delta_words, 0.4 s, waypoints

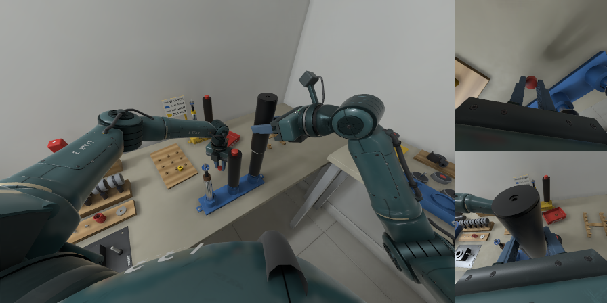R 100 241 363, -58 50 64, 74 0 67, 49. L -35 539 465, -1 100 -1, 90 0 -44, 23. Base. Head 15 43. Camera 600, 0 69 73, 100 0 0

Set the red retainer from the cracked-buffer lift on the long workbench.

R up 1 near 1 tipaway 0 close 10 L left 1 down 36 near 1 cw 3 close 23 B500500500 E499500
